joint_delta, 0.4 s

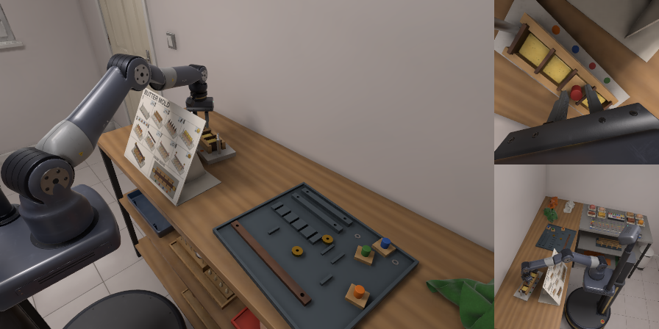R joints -22 70 31 0 79 -27, 672 243 85, 0 0 -100, -76 66 0, 33. Torso joints 575. Base. Camera 71 -731 649, 55 62 -57, 75 -67 0

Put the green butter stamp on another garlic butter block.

R534423535500541466500 B500500500
